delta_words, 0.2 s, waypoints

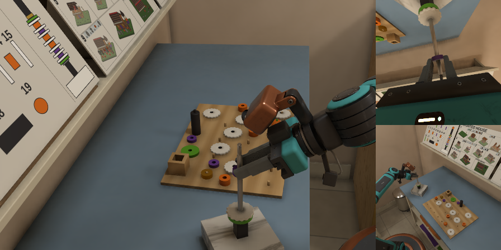R 65 530 710, -84 52 15, -17 0 -98, 27. Camera 1564, -4 52 85, 100 7 0

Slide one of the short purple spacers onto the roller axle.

R right 1 down 34 near 1 tipaway 1 ccw 1 tipleft 7 close 2
